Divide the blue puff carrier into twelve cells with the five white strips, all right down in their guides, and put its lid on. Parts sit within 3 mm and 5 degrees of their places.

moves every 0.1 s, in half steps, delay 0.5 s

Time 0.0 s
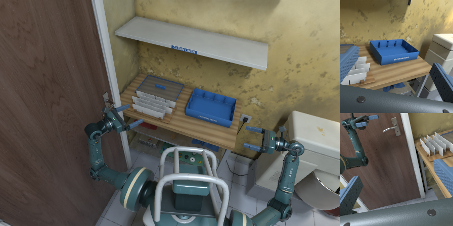C546 R604687394408513538539507592110e643737324 L469681419578508562562504422110e420751374

hold
B501500503
B505499511
B509499522
B514498533
B518498543
B522498552
B525498561
B528497567
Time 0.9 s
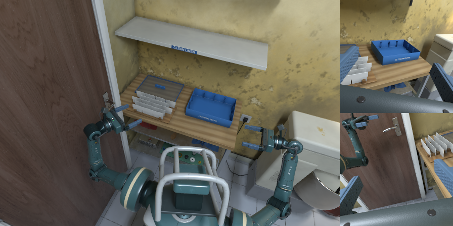C546 R602687396407513536537507593110e643737327 L467681419576507564564504423110e419751373

B530497572
B531497575
B532498577
B532498576
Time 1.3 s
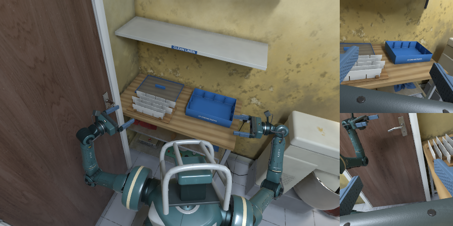C546 R592687414403513522523507597110e642737348 L455681417566508574574504433110e415751366

B532497576
B530497572
B527498567
B525498562
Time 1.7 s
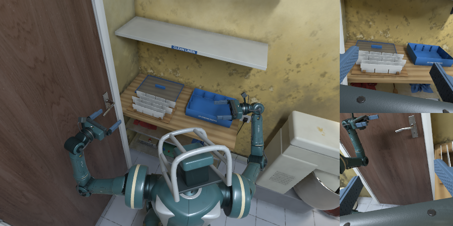C546 R572687439401513500501507600110e635737385 L437681412548508587587504451110e409751353

B522498553
B519498545
B514498534
B510498525
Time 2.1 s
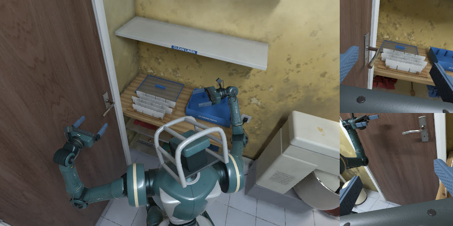C546 R545687459403513477478507597110e619737422 L421681402527508596596504472110e407751338

B505499513
hold
hold
hold
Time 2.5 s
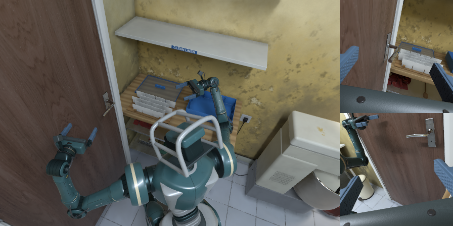C546 R527687469408513464464507593110e602737445 L411681394513508599599504486110e407751327

hold
hold
R488516519500506493490
R474536538501514486473
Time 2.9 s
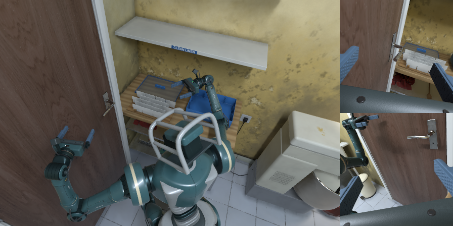C546 R520687471409513459460507591110e597737451 L409681391509508599600504491110e408751324

R462552554502520480500
R455560566503524477467
R452564569504526475500
R453566571503528473468
R455564570504528475500
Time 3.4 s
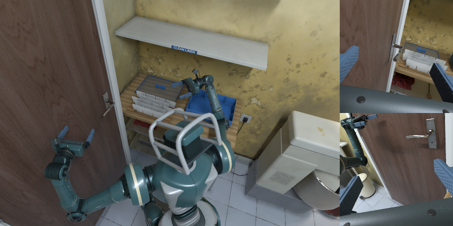C546 R519689472409515461462507592108e597736451 L409681391509508599600504491110e408751324

R454564573504526475469
R454566573503526473500
R456564572503528473480
R457562569504528475500
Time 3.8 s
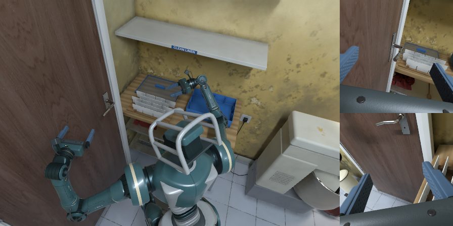C546 R510701486408531477480510597072e595734453 L409681391509508599600504491110e408751324

R455564570504528475500
R456564572504528475500
R459560568504526475500
R467548554502522480500
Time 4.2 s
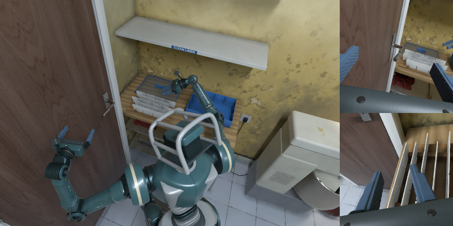C546 R499716502413549496501510599036e588729455 L409681391509508599600504491110e408751324

R475536540503516485500
R487520521
R495504507501504497500
R501500502500502500500
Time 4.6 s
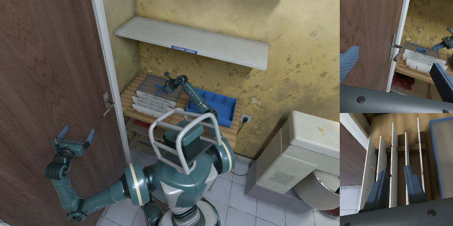C546 R489730517426565514523505597025e575724457 L409681391508508599600504491110e408751324

hold
R500504500
R505518504
R508532509500502500500
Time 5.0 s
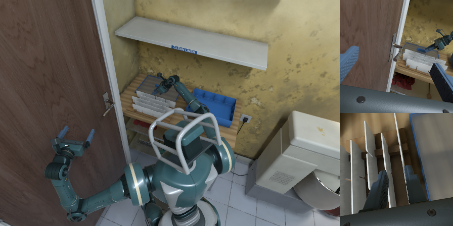C546 R484738526435573523534500594025e564718456 L409681391508508599600504491110e408751324

R508544509
R505546504501502502500
R504544502
R501536502
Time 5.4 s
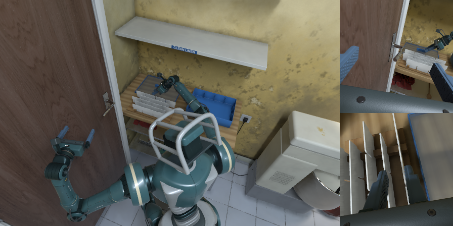C546 R484738526436573524535500594025e564718456 L409681391509508599600504491110e408751324

R497522499
hold
R500500500
R500500500500500500474
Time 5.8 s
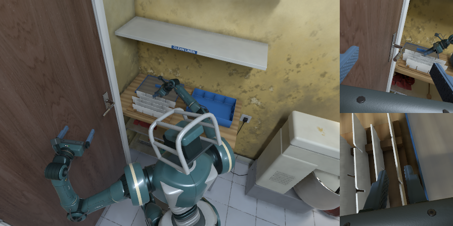C546 R485746528436573525536500593025e565723456 L409681391509508599600504491110e408751324

R500500500
hold
hold
hold
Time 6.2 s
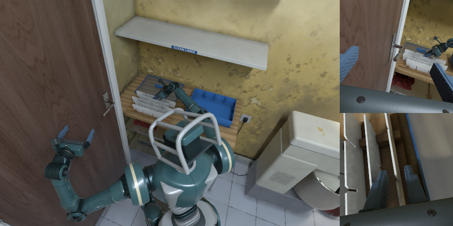C546 R485752528436572525536500593025e565726455 L409681391509508599600504491110e408751324

hold
hold
hold
R500472500
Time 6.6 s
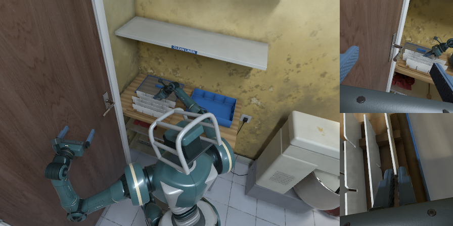C546 R485752528436572525536500593003e565726455 L409681391509508599600504491110e408751324

R500440500
R500410500
R506402499
R537418497e524474505
R572442497
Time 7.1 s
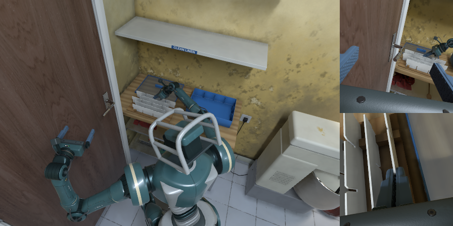C546 R485752528436572525537500593002e565726455 L409681391509508599600504491110e408751324

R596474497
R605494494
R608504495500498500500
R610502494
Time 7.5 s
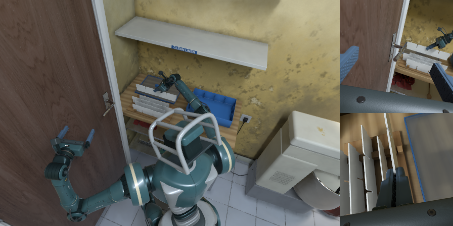C546 R486733528436572525536500593002e564716457 L409681391509508599600504491110e408751324

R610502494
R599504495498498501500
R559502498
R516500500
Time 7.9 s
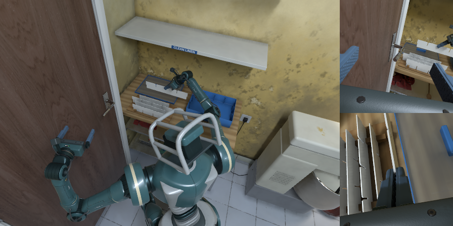C546 R505727527436572525537500593002e580719458 L409681391509508599600504491110e408751324

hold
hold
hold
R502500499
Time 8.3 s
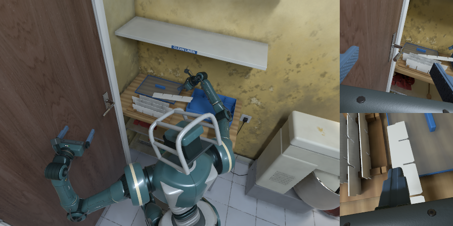C546 R531728527435572525536500593000e598722455 L409681391509508599600504491110e408751324

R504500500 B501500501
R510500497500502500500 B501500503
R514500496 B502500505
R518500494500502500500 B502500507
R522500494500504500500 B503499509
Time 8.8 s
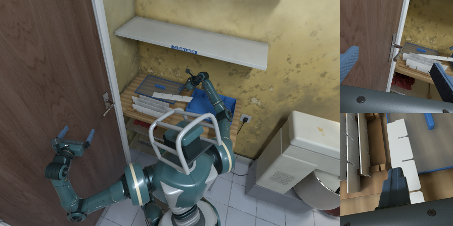C546 R531728526435572524535500594000e599722454 L409681391509508599600504491110e408751324

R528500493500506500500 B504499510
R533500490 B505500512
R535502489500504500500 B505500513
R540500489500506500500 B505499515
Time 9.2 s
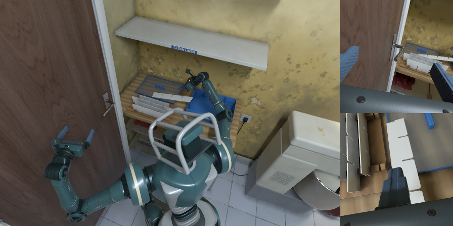C546 R531728526435572524535500594000e600723455 L408681390508508599600504492110e408751324

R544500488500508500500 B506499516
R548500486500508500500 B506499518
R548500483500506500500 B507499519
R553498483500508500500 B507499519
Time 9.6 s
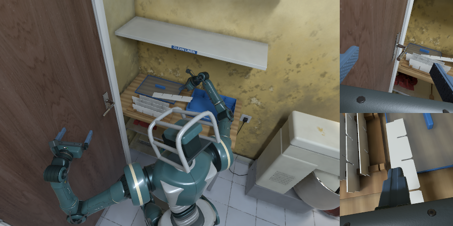C546 R531728526435572524535500594000e602724457 L407681388505508600600504495110e408751321

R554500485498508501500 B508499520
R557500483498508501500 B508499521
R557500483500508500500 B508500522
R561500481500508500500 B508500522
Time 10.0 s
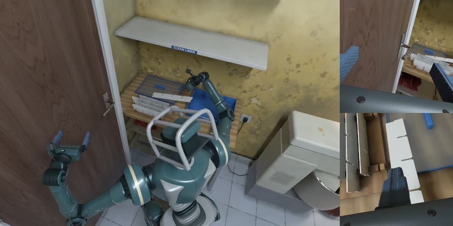C546 R532728526435572525536500593000e605725459 L405681385500508600600504499110e409751318

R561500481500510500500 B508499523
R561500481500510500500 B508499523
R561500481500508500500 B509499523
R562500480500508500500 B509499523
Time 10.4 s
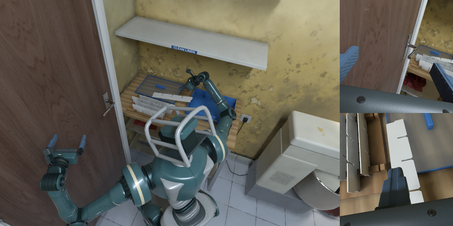C546 R532728526435572524536501593000e608725462 L402681381494507600600504505110e410751314

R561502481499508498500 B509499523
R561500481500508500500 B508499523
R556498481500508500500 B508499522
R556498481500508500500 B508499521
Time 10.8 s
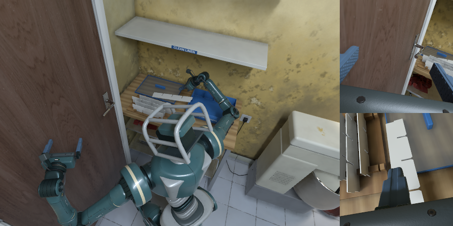C546 R532728526435572525536500593000e613722463 L398681374486508599599504513110e412751309

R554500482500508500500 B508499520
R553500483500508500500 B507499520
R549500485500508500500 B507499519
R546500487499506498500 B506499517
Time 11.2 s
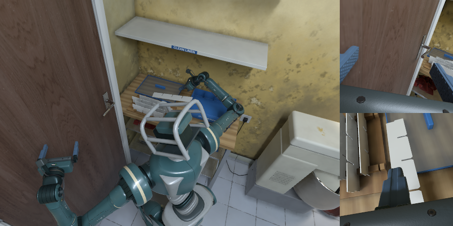C546 R532728526435572524535500594000e617712461 L396681369480507598598504519110e414751304

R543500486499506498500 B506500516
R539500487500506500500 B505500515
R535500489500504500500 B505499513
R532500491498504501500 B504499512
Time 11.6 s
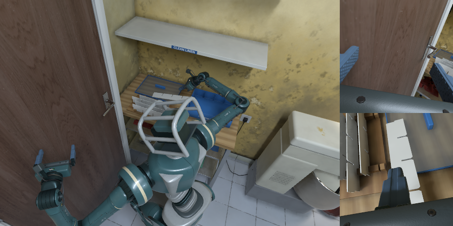C546 R532728526435572525536500593000e618696458 L394681363473508596596504527110e416751300

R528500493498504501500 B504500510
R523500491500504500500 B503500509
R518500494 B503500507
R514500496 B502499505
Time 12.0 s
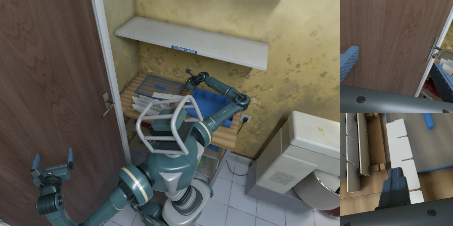C546 R531728526435572525536500593000e616689456 L392681359468508595595504531110e418751297

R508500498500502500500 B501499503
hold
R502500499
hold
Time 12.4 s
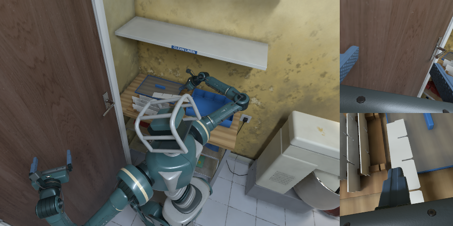C546 R532728526435572525536501593000e615687454 L392681356466508594594504534110e419751295

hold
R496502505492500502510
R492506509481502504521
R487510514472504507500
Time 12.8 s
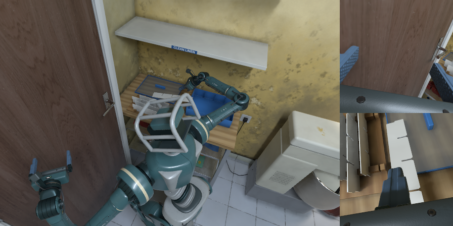C546 R532728526435572525536500593000e614687454 L392681355464508593593504535110e420751294

R486510515466504508527
R486508515466504508500
R487510517466504508522
R485508518465504507500
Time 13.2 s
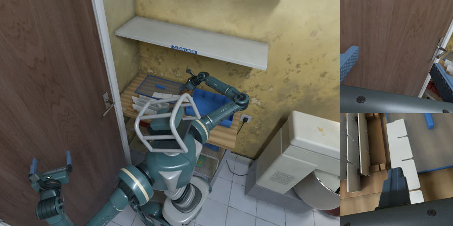C546 R531728527434572523536503593000e614687455 L391681355464507593593504535110e419751294

R483508519465504507517
R484508516464504509500
R484508516464504509517
R485508518466504508500
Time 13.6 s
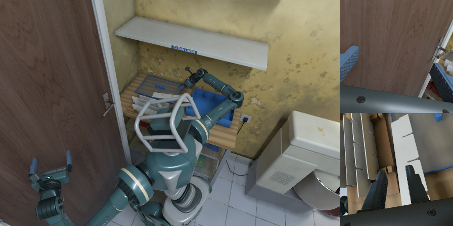C546 R529730530431572507537527589033e610692464 L391681355464508593593504535110e419751294

R483508519466504508512
R483506519466504508500
R485506518465504507500
R485506518466504506500
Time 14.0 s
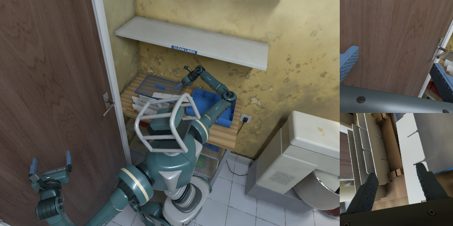C546 R525732534427567490537552577059e603702475 L391681355464508593593504535110e419751294

R484510516469504506500
R489526509478504506500
R493536500490502503500
R496526498497500502500
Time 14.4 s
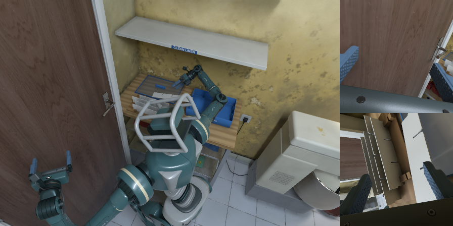C546 R522733538422557475535573558079e593715484 L391681355464508593593504535110e419751294

hold
hold
hold
R501512502502500499500
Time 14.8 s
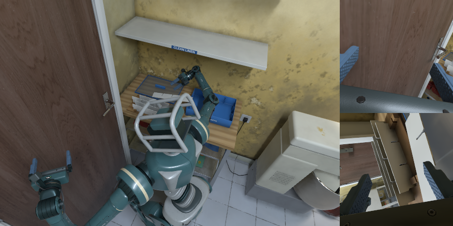C546 R519736541419547465533586539079e583722489 L391681355464508593593504535110e419751294

R499524503
R500530500
R500528496
R497522488
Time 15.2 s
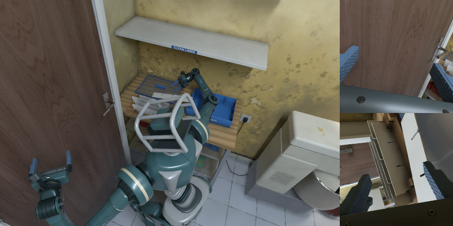C546 R518740541418545464532587537079e583723488 L391681355464508593593504535110e419751294

R493516481
R494512478
R495510480
R497506488
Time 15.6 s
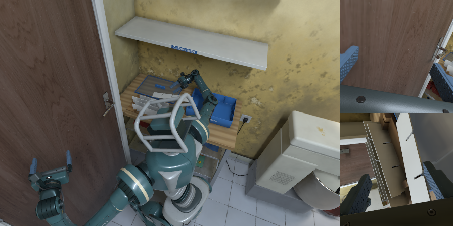C546 R518744541419546464532587538079e583725488 L391681355464508593593504535110e419751294

hold
hold
R500500500500500500460
R500500500500500500460
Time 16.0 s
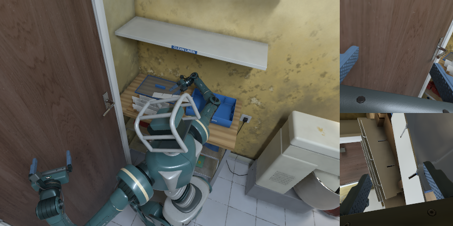C546 R517748537419546464532587538079e587724486 L391681355464508593593504535110e419751294

R500500500500500500460
R500500500500500500460
R500500500500500500460
R500500500500500500460
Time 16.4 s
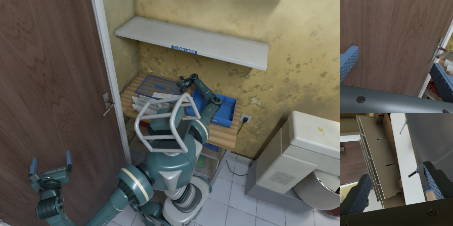C546 R517749536419546464532587538079e589723485 L391681355464508593593504535110e419751294

R500500500500500500460
R500500500500500500466
hold
hold
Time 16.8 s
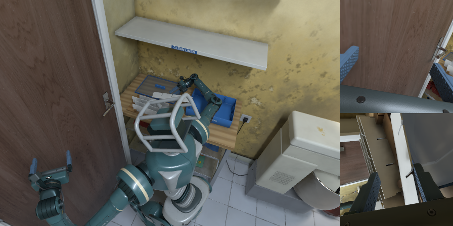C546 R517749536419546464532587538047e589723485 L391681355464508593593504535110e419751294

hold
hold
hold
hold
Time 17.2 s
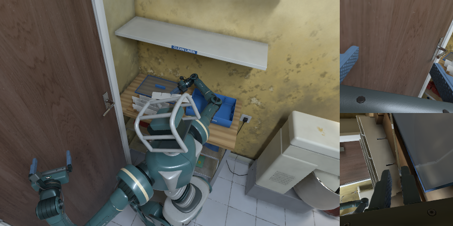C546 R517749536419546464532587538011e589723485 L391681355464508593593504535110e419751294

R500476500
R500454500502500499500
R502444499506498499500
R503448501513494499500
R504464502522490501500
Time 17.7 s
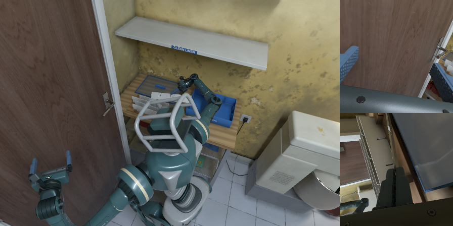C546 R517749536419546464532587538002e589723485 L391681355464508593593504535110e419751294

R504480502529488502500
R504488502532488502500
R503488501532486502500
R504488502532486500500
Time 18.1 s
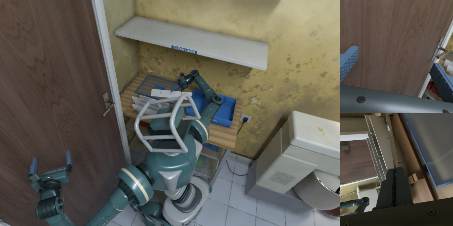C546 R517741535419547465533586540002e589721485 L391681355464508593593504535110e419751294

R504486502532488500500
R504486502531488501500
R504488502533486501500
R504488502533486501500
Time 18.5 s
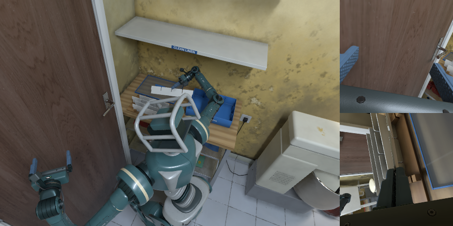C546 R518735536422554469527574562002e590719485 L391681355464508593593504535110e419751294

R504486502531486501500
R504486502531486501500
R504486502533486501500
R504486502532488500500
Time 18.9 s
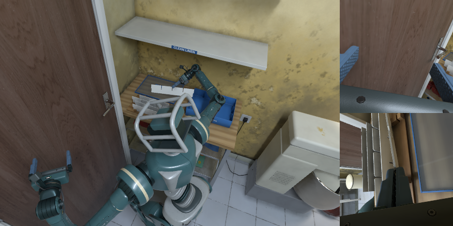C546 R519732537424561476519556581002e592717484 L391681355464508593593504535110e419751294

R504486502532488500500
R502486503531486501500
R502488503529488502500
R502488503524490502500
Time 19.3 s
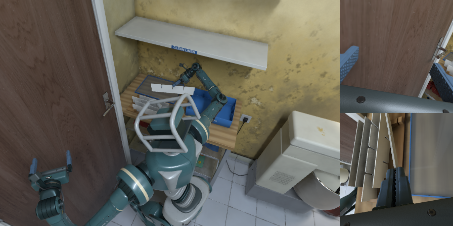C546 R519729537426565482510537592002e594714483 L391681355464508593593504535110e419751294

R503492501519492501500
hold
R501498502
R501498502500500500500
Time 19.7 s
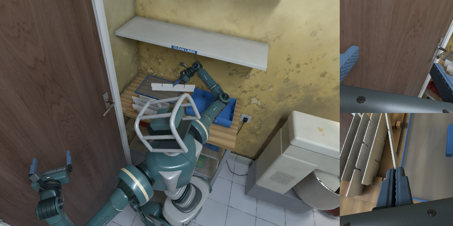C546 R520726537427567491501513599002e598710480 L391681355464508593593504535110e419751294

hold
B499500499
B495500491
B487499477
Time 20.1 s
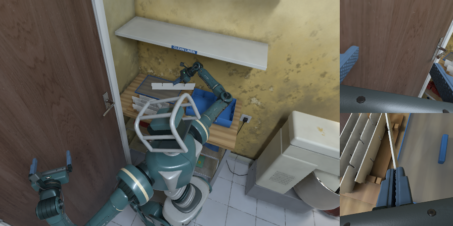C546 R520725538426568497495499600002e600706478 L391681355464508593593504535110e419751294

B478499461
B471499447
B466499438
B464499434
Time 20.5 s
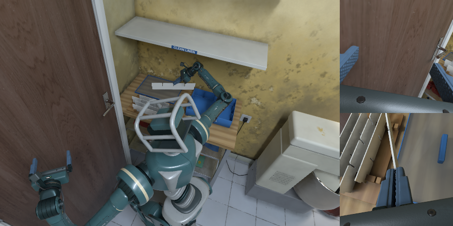C546 R521725538427568497495499600002e600706478 L392682356465508593594504535110e419751294

B463499434
R499500498 B466499438
B471499447
B479499461
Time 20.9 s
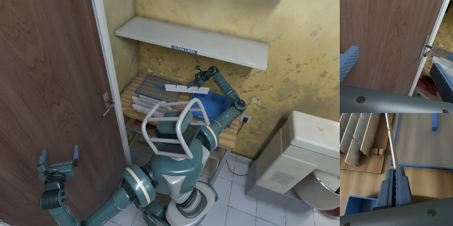C546 R546725531427568505506499600002e618706463 L397681364475508597597504525110e418751300

B487500476
hold
hold
hold
